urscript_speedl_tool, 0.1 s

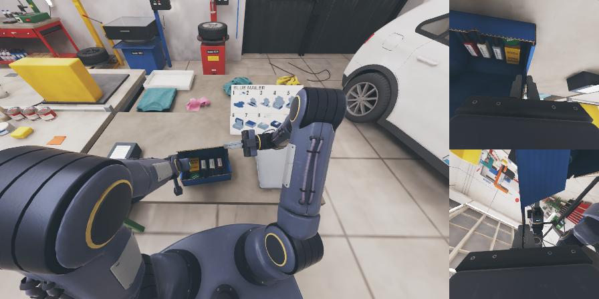R 8 476 405, -99 0 -15, 11 62 -77, 2. L -198 562 368, -9 79 60, -98 3 -19, 10. Base. Camera 1588, 0 78 63, 100 0 0

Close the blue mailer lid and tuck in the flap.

speedl(in_tool([-0.006, 0.004, -0.008, 0.00, 0.00, 0.00]), a=5) # right
rq_move(254) # right
speedl(in_tool([-0.006, 0.207, -0.035, 0.00, 0.00, 0.00]), a=5) # left
rq_move(232) # left
set_base([0.000, 0.000, 0.00])
